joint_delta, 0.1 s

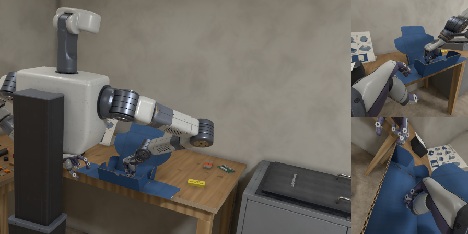R joints 62 50 -106 110 25 -26 28, 452 -116 867, 21 -1 -98, 43 90 8, 0, tips 12 41 122, 23 44 123, 6 51 126, -10 42 60, -22 40 55. L joints 54 56 -124 116 107 42 -18, 352 90 886, 15 -67 -73, -88 25 -40, 60, tips 15 -9 124, 24 -84 125, 6 -84 125, -9 -40 65, -21 -39 59. Torso joints 819. Base. Camera -1101 -705 1630, 94 24 -26, 27 -96 10

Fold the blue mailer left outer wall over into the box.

R493498499494495501501500t501500500i503507502m500497499r500500500l501500499 L476500496488442543472501t500500500i500500500m500499500l500500500 B500500500
